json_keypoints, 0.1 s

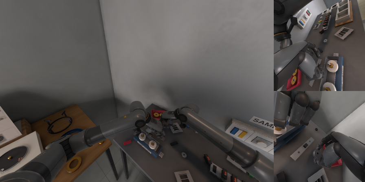R 577 -106 75, 2 0 -100, 47 88 0, 11, tips 16 26 123, 25 64 124, 6 44 68, -13 40 59. L 462 -33 104, 0 0 -100, -14 99 0, 12, tips 17 -26 108, 26 -66 108, 6 -44 75, -13 -41 66. Base. Camera 137 16 621, 83 15 -54, 18 -98 0
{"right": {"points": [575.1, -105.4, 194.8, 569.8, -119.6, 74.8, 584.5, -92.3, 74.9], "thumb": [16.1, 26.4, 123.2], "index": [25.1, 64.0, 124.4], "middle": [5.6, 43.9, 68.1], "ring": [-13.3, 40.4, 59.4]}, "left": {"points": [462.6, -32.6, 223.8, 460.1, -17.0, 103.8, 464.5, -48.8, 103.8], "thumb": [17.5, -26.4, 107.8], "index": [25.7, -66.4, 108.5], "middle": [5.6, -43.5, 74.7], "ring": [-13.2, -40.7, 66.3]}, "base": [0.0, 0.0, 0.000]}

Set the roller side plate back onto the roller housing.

{"right": {"points": [602.7, -97.8, 227.5, 600.8, -107.3, 107.4, 608.5, -88.9, 107.5], "thumb": [18.0, 35.3, 121.2], "index": [24.1, 56.2, 122.3], "middle": [5.6, 43.9, 66.1], "ring": [-13.2, 41.3, 57.4]}, "left": {"points": [483.8, -36.1, 229.9, 479.1, -21.1, 109.9, 488.2, -51.8, 110.0], "thumb": [17.6, -26.5, 107.3], "index": [26.1, -66.7, 108.4], "ring": [-13.3, -40.6, 65.6]}}
